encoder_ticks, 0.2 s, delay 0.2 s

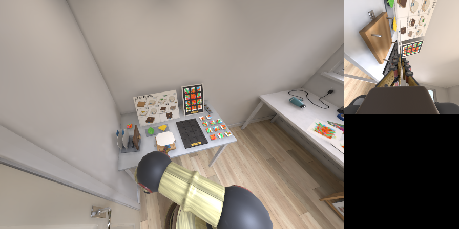R joints -59 10 75 87 -97 79 75, 469 206 114, 91 -39 -17, 21 6 98, 1. Torso joints 261. Base. Camera 54 192 932, 68 -4 -73, -6 -100 0
1376,2166,2907,3035,949,2952,2898,1,261,0,0,2048

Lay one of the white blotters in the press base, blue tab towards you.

1373,2175,2928,3017,946,2964,2942,0,262,0,0,2048
